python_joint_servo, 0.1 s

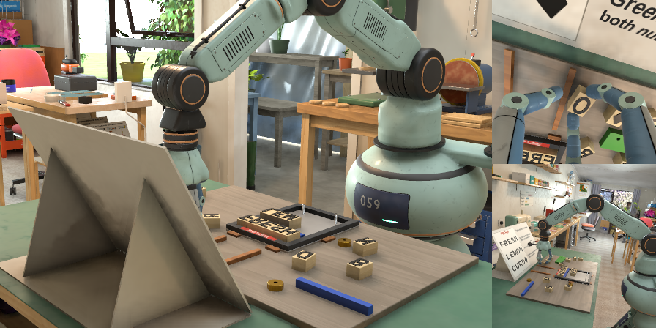R joints 5 50 69 1 54 98, 614 -59 48, 0 0 -100, -24 -97 0, 38, tips 0 -26 146, 24 13 146, -25 13 146. Torso joints 290. Base. Camera 1264 735 412, -69 -68 -23, -70 71 2
arm.servo_j([0.094, 0.873, 1.201, 0.017, 0.947, 1.711])
arm.gripper.move(0.038)
arm.move_thumb(0.000, -0.026, 0.146)
arm.move_index(0.024, 0.013, 0.146)
arm.move_middle(-0.025, 0.013, 0.146)
torso.move(0.290)
base.move(0.000, 0.000, 0.000)

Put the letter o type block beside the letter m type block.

arm.servo_j([0.091, 0.826, 1.229, 0.016, 0.965, 1.702])
arm.gripper.move(0.039)
arm.move_thumb(0.000, -0.027, 0.147)
arm.move_index(0.023, 0.014, 0.147)
arm.move_middle(-0.024, 0.014, 0.147)
